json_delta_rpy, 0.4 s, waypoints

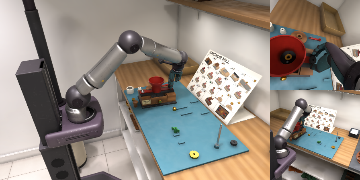R 613 159 104, -18 -7 -98, 40 90 -14, 36, tips 15 19 125, 24 70 125, 6 70 125, -10 40 66, -21 39 59. Base. Camera 113 -861 748, 22 83 -51, 96 -28 -5

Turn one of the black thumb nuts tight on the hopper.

{"arm": {"position": {"x": -9.7, "y": 12.0, "z": 0.0}, "rotation": {"roll": 0.2, "pitch": 0.2, "yaw": 0.0}, "grip": 0.22, "thumb": {"thumb_x": 4.7, "thumb_y": 7.2, "thumb_z": -0.8}, "index": {"index_x": -0.1, "index_y": -0.3, "index_z": 0.0}, "middle": {"middle_x": 0.0, "middle_y": 0.1, "middle_z": 0.0}, "ring": {"ring_x": 0.0, "ring_y": 0.0, "ring_z": 0.2}, "little": {"little_x": 0.4, "little_y": 0.3, "little_z": 0.1}}, "base": {"forward": -0.1, "left": 0.6, "turn_left": 0.0}}
